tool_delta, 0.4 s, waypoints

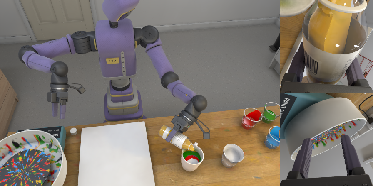R -331 686 514, -7 74 -67, 78 -37 -50, 43. L 112 755 439, -60 58 -55, -41 -82 -41, 50. Camera 882, -1 74 67, 100 1 0

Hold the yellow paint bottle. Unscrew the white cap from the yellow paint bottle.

R492505494496494500500 L501507495499493491493
